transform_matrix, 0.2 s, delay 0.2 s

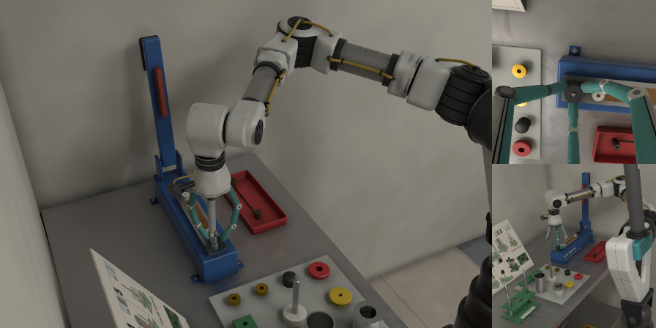R 608 -279 96, 0 0 -100, -41 -91 0, 21, tips 0 -17 199, 14 9 199, -16 8 199. Base. Camera 916 564 918, -34 -75 -57, -91 42 -1
matrix: 0.912 -0.411 -0.002 0.608 -0.411 -0.912 0.000 -0.279 -0.002 0.000 -1.000 0.096; gripper: 0.021; thumb: 0.000 -0.017 0.199; index: 0.014 0.009 0.199; middle: -0.016 0.008 0.199
base: 0.000 0.000 0.000

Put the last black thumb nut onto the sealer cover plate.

matrix: 0.911 -0.413 -0.002 0.610 -0.413 -0.911 0.000 -0.279 -0.002 0.001 -1.000 0.093; gripper: 0.027; thumb: 0.000 -0.021 0.199; index: 0.018 0.010 0.199; middle: -0.018 0.009 0.199
